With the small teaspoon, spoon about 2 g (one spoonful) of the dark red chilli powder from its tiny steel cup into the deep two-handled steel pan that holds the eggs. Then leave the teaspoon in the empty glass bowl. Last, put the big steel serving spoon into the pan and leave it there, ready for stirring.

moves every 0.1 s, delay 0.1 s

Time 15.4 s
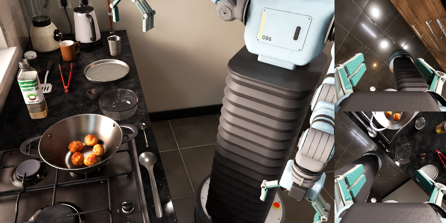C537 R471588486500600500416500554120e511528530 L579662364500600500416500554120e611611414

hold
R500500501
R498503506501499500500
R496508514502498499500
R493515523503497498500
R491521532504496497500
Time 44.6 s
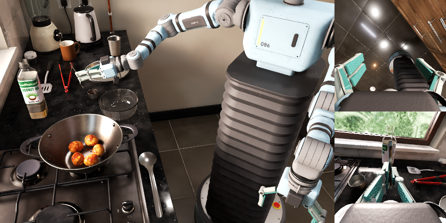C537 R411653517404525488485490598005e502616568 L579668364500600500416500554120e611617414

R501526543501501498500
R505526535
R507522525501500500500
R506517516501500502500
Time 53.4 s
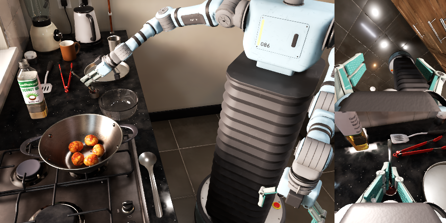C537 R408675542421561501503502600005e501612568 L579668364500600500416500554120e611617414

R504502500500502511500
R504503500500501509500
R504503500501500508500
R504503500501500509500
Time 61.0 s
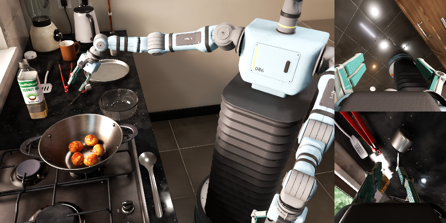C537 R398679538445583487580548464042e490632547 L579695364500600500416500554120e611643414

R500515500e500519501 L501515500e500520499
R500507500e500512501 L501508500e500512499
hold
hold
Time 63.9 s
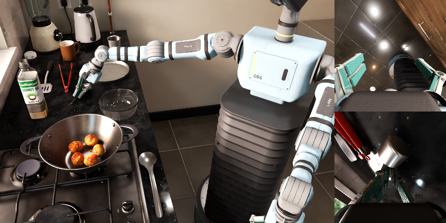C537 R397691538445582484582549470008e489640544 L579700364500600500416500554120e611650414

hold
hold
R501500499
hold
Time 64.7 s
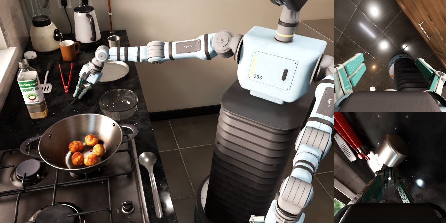C537 R398691538445582484582549470008e489640545 L579700364500600500416500554120e611650414

R500500500500500500497
hold
hold
hold
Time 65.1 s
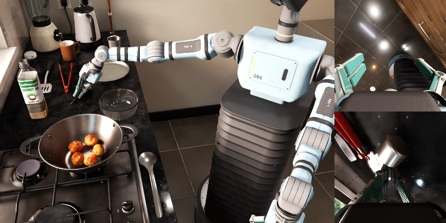C537 R397691538445582484582549470005e489640545 L579700364500600500416500554120e611650414

hold
R501499500
hold
R500498500
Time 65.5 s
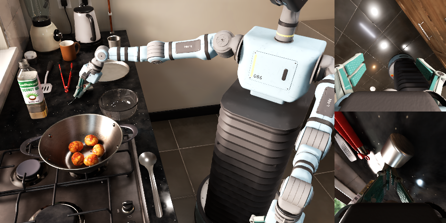C537 R398691538445582484582549470002e489640545 L579700364500600500416500554120e611650414

R500497499
hold
hold
hold
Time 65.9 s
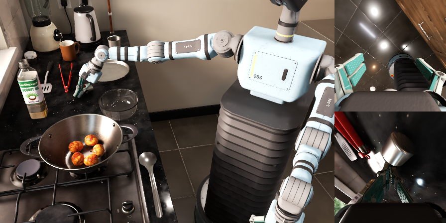C537 R398690537445582484582549470002e489640545 L579700364500600500416500554120e611650414

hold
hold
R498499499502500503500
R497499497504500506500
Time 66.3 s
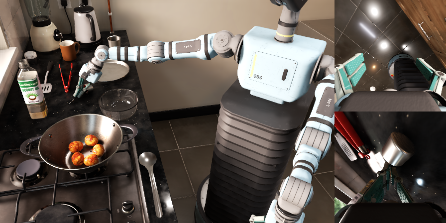C537 R398690537445582484582549470002e489640545 L579700364500600500416500554120e611650414

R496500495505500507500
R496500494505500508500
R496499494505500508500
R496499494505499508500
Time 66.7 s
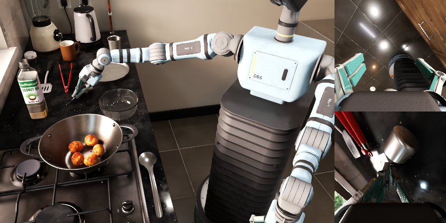C537 R396690536438577489577558473003e492644549 L579700364500600500416500554120e611650414

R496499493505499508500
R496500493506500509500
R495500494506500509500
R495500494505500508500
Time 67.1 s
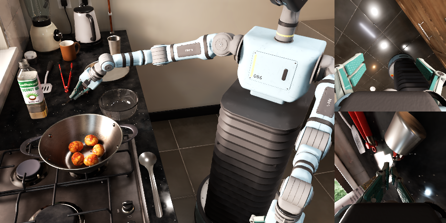C537 R394690533429570495569569478005e493647552 L579700364500600500416500554120e611650414

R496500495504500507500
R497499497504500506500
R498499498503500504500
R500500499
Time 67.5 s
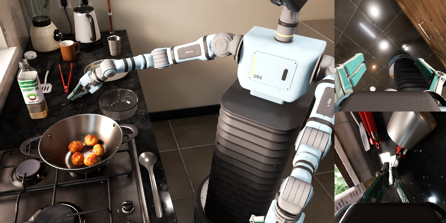C537 R392690531422563500562577483005e494650551 L579700364500600500416500554120e611650414

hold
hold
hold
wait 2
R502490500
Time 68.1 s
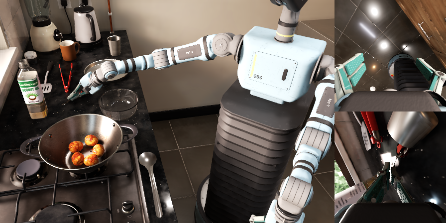C537 R392690531421562500561578484002e494651551 L579700364500600500416500554120e611650414

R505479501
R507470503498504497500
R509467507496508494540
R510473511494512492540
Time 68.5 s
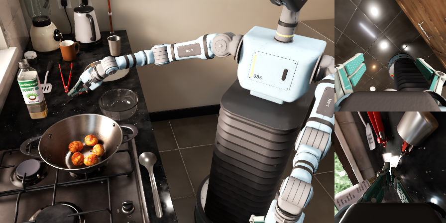C537 R394683531422562501561577482002e494646555 L579700364500600500416500554120e611650414

R512484513493514490540
R512494514493515489540
R513499515493516489528
R514504515492516490500
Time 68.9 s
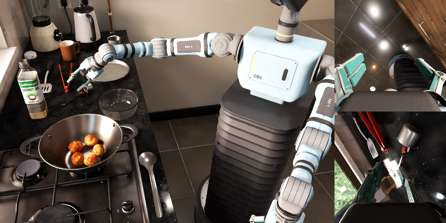C537 R398675536432572509565566464053e492640555 L579700364500600500416500554120e611650414

R514505515492516490500
R514506515492516490500
R514507515493515490500
R513506513494514491500
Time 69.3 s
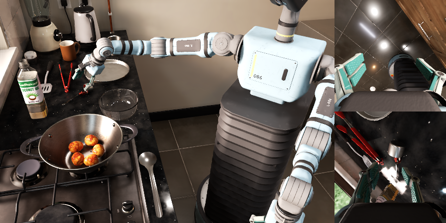C537 R403677543445582514563552442060e491639554 L579700364500600500416500554120e611650414

R512505511494512492500
R510504509496509494500
R508503507497507495500
hold
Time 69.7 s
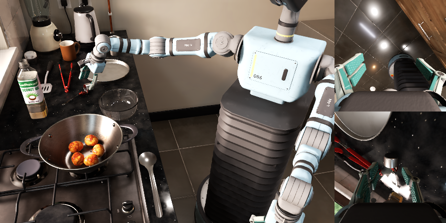C537 R408680547457589515558540429060e491638552 L579700364500600500416500554120e611650414

R502501501
hold
hold
R498505502500500500493
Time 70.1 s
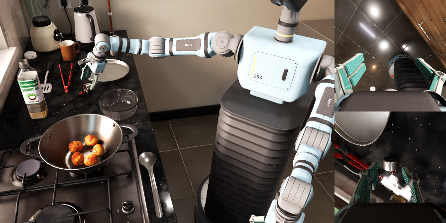C537 R409680548460590515556537426060e490638551 L579700364500600500416500554120e611650414

R496511503500500499500
R495515504
R494514504500499499500
R494514504
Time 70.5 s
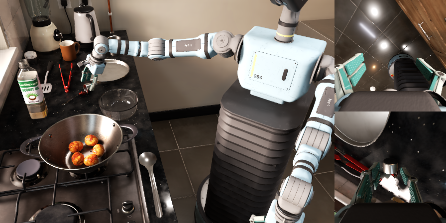C537 R408684549461591514557536426053e490639548 L579700364500600500416500554120e611650414

R496512502500500499500
R498507501
hold
hold
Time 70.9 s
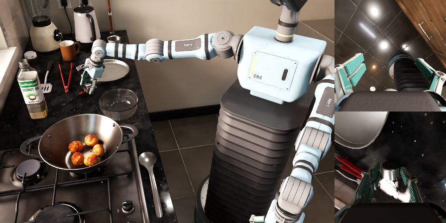C537 R406689550463592513558534426053e488637542 L579700364500600500416500554120e611650414

hold
hold
R500500500500499500494
hold
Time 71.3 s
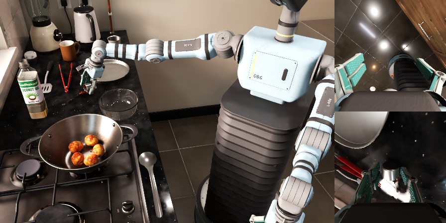C537 R406689551462592514558535426053e488637542 L579700364500600500416500554120e611650414

hold
hold
R500499500500500500492
hold
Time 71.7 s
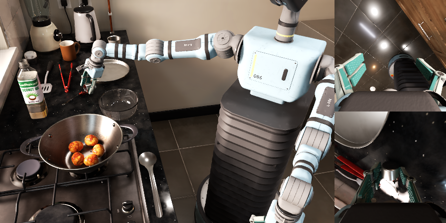C537 R406689551462592514558535427045e488637542 L579700364500600500416500554120e611650414

R500500500
hold
hold
hold
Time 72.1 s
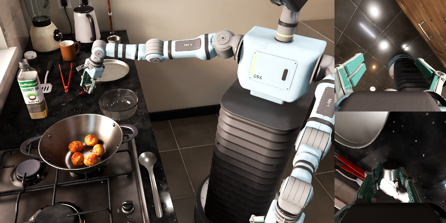C537 R406689551462592514558535427043e488637541 L579700364500600500416500554120e611650414

hold
hold
R501499501497500500500
R502499502495500500500
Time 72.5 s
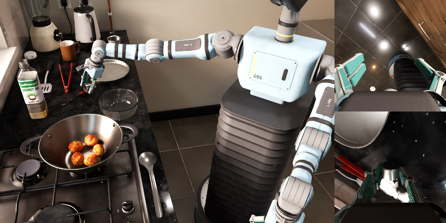C537 R406689551462592513558535427043e488637541 L579700364500600500416500554120e611650414

R503499503493500500500
R504499503493499500500
R504498504493499500500
R503498503493499500500
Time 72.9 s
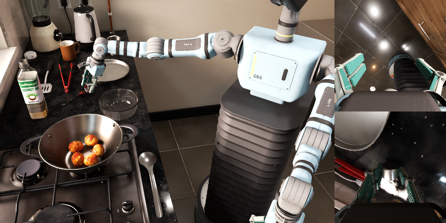C537 R407689552462592505559528424043e489637546 L579700364500600500416500554120e611650414

R503498502493500499500
R502497502493500500500
R501495501492499502500
R499492499491498503500
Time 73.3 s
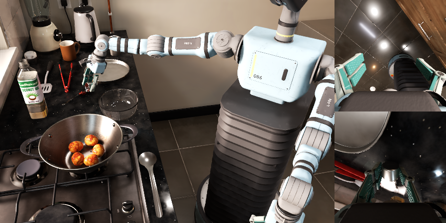C537 R408688553462592495559520422043e489635549 L579700364500600500416500554120e611650414

R497488495490498503500
R496485490490498503500
R495483482491496504500
R494484477491494505500
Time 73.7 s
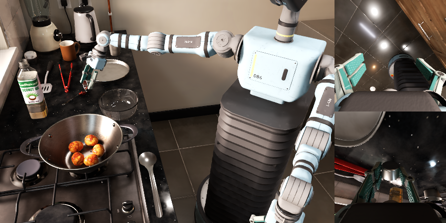C537 R406683550459589481561512422043e490633552 L579700364500600500416500554120e611650414

R494489476490493506500
R495496478489493506500
R496501479489493506500
R497503481490494506500
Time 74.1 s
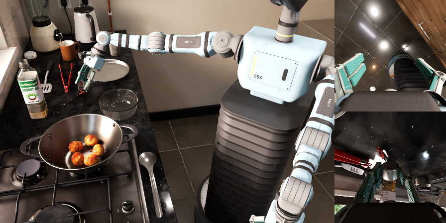C537 R404679540455582465567506426043e490633552 L579700364500600500416500554120e611650414

R498504483490494507500
R500504485489493507500
R502504487489493507500
R503505489490494507500
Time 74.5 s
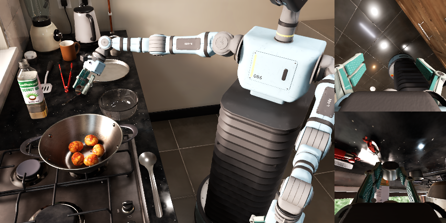C537 R404681533452571449574502433043e491636554 L579700364500600500416500554120e611650414

R505505492490495507500
R507505494490494507500
R510507498490494507500
R513508501490495506500
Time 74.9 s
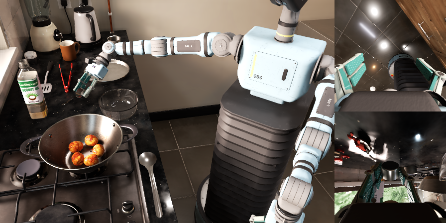C537 R405683530450558436579501439043e493639557 L579700364500600500416500554120e611650414

R514508503493497505500
R513508504495498504500
R510506503
hold
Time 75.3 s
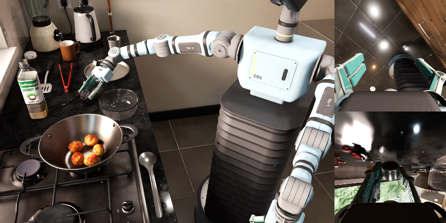C537 R410686532449548429581501442043e497641564 L579700364500600500416500554120e611650414

hold
hold
hold
hold
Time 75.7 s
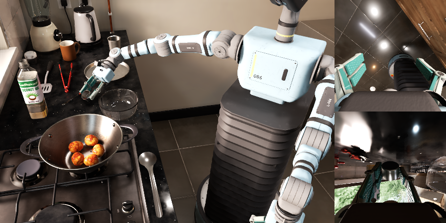C537 R411687531449548429581500442043e497640565 L579700364500600500416500554120e611650414

R500501501499500501500
R501504501498500501500
R501505501497501502500
R500505500497501502500
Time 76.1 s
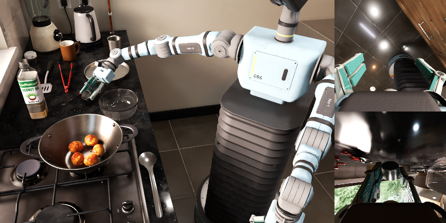C537 R411687532448546428581500442043e497642564 L579700364500600500416500554120e611650414

R500505501498500502500
R501504501498500502510
R501503500
R501501500499500500508
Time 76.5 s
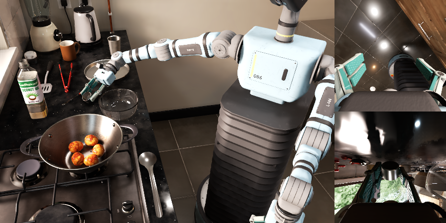C537 R411689532447542427581501442047e497645562 L579700364500600500416500554120e611650414

R500500500
hold
hold
hold
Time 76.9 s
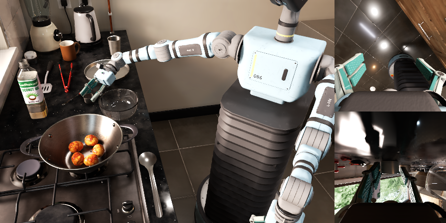C537 R411690532447542426581500442052e497646561 L579700364500600500416500554120e611650414

hold
hold
R500498500 L500498500
R500492500e501492502 L500493500e500493500
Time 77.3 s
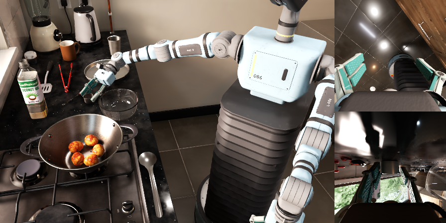C537 R411690532447542426581500442052e497646561 L579700364500600500416500554120e611650414

R501485500e501485501 L500486500e500485500
R501479500e501478501 L500478500e500479500
R501474500e502473506 L501473500e500477500
R501475500e501474505 L501475500e500479500
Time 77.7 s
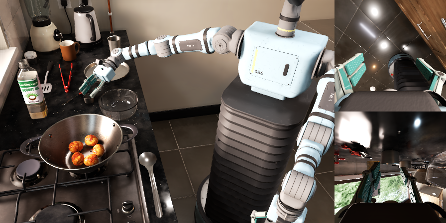C537 R411683532447542426581500441052e497641562 L579693364500600500416500554120e611645414

R501478500e501478502 L501479500e500480500
R500479500e500479500 L500480500e500479500
R500480500e500479501 L500480500e500479500
R500481500e500481500 L500481500e500480500
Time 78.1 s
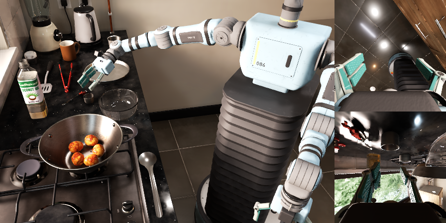C537 R411673532447542426581500441052e498631564 L579684364500600500416500554120e611636414

R501481500e500481500 L500482500e500481500
R501480500e500480500 L500481500e500480500
R501480500e500480500 L501480500e500480500
R500479500e500479500 L501479500e500480500
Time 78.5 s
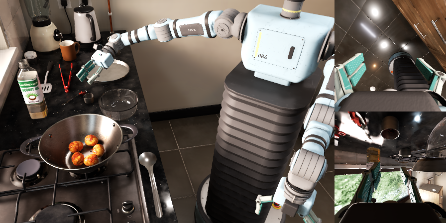C537 R411665532447542426581500442052e498623564 L579676364500600500416500554120e611628414

R500481500e500481499 L500482500e500481500
R500483500e500483498 L500483500e500481501
R501488500e499488493 L500488501e500483501
hold
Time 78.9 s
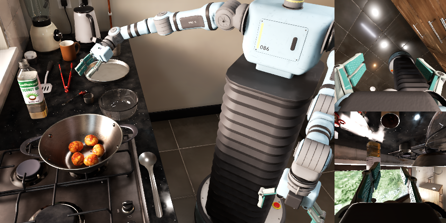C537 R411657532447542426581500442052e498615563 L579668364500600500416500554120e611620414

hold
hold
L500498499
hold
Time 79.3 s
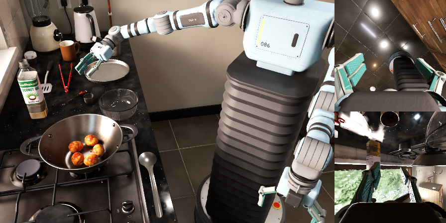C537 R411657532447542426581500442052e497613562 L579668364500600500416500554120e611618414

R500499500501500501478
R500500501503498502500
R501501501506496503500
R501502501510495504500
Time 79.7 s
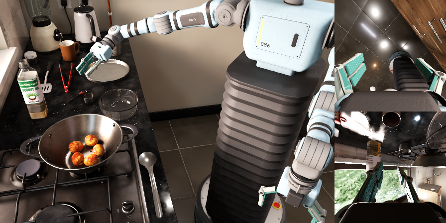C537 R411657532447543427582503443030e497613562 L579668364500600500416500554120e611617414

R501503502514493505500
R501504504516492506500
R501503504516491506500
R501504504516491506500
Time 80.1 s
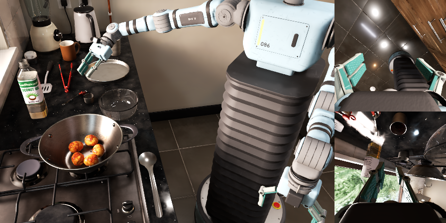C537 R411659533451553431586520454030e497611562 L579668364500600500416500554120e611617414

R500504505516490506500
R500504505517490507500
R499504504517490506500
R499505505517491506500
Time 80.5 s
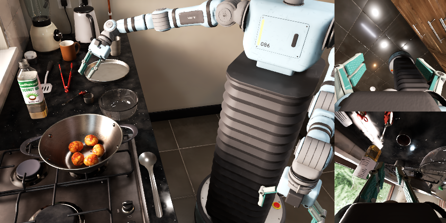C537 R412661535454564438589538474030e495610560 L579668364500600500416500554120e611617414

R499504505516491506500
R499505506516490506500
R498504506516490506500
R497505505516490506500
